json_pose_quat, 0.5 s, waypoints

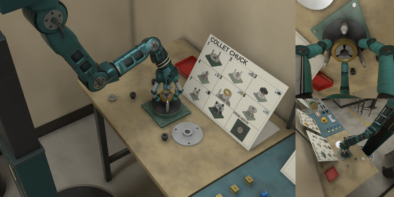R 501 -57 937, 0 0 -100, -45 89 0, 66, tips 0 -41 153, 36 21 152, -36 21 153. Base. Camera -266 -998 2101, 41 58 -70, 81 -59 -1
{"arm": {"position": [0.501, -0.057, 0.937], "rotation": [0.001, -0.232, 0.973, 0.000], "gripper": 0.066, "thumb": [0.000, -0.041, 0.153], "index": [0.036, 0.021, 0.152], "middle": [-0.036, 0.021, 0.153]}, "base": [0.000, 0.000, 0.000]}

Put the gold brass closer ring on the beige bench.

{"arm": {"position": [0.502, -0.057, 0.938], "rotation": [0.003, -0.233, 0.973, 0.001], "gripper": 0.053, "thumb": [0.000, -0.036, 0.153], "index": [0.029, 0.017, 0.152], "middle": [-0.031, 0.019, 0.153]}}
